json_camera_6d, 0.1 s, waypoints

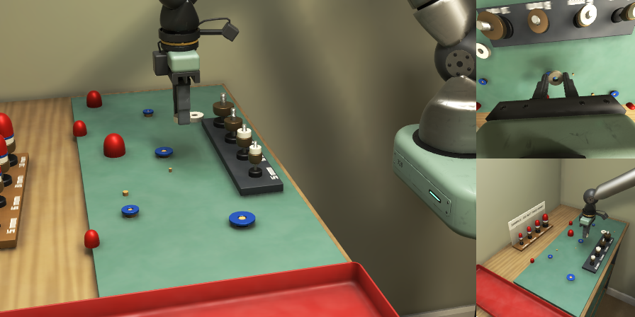R -98 -78 1338, 0 91 41, 24 40 -88, 29. Camera 1435, -1 -91 -41
{"arm": {"position": [-0.098, -0.078, 1.338], "rotation": [0.970, -0.099, 0.220, 0.242, 0.400, -0.884], "gripper": 0.029}}

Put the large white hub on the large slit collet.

{"arm": {"position": [-0.028, -0.110, 1.363], "rotation": [0.970, -0.106, 0.219, 0.243, 0.394, -0.886], "gripper": 0.000}}
